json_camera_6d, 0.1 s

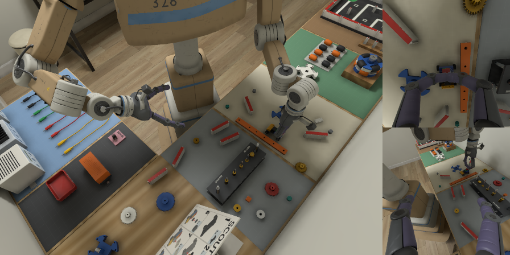R -58 -69 782, 79 -6 61, 35 86 -37, 126, tips 0 -74 146, 0 74 147. L 348 16 925, 7 52 85, -71 62 -32, 0, tips 0 7 129, 0 -3 129. Base. Camera 865, -8 -52 -85
{"right": {"position": [-0.058, -0.069, 0.782], "rotation": [0.500, -0.504, -0.704, 0.346, 0.861, -0.371], "gripper": 0.126, "thumb": [0.000, -0.074, 0.146], "index": [0.000, 0.074, 0.147]}, "left": {"position": [0.348, 0.016, 0.925], "rotation": [0.696, 0.586, -0.416, -0.715, 0.625, -0.315], "gripper": 0.000, "thumb": [0.000, 0.007, 0.129], "index": [0.000, -0.003, 0.129]}, "base": [0.000, 0.000, 0.000]}

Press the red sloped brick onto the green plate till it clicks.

{"right": {"position": [-0.058, -0.071, 0.782], "rotation": [0.498, -0.506, -0.704, 0.347, 0.861, -0.373], "gripper": 0.126, "thumb": [0.000, -0.074, 0.146], "index": [0.000, 0.074, 0.147]}, "left": {"position": [0.348, 0.014, 0.923], "rotation": [0.696, 0.584, -0.418, -0.714, 0.625, -0.316], "gripper": 0.000, "thumb": [0.000, -0.003, 0.122], "index": [0.000, 0.015, 0.117]}, "base": [0.000, 0.000, 0.000]}
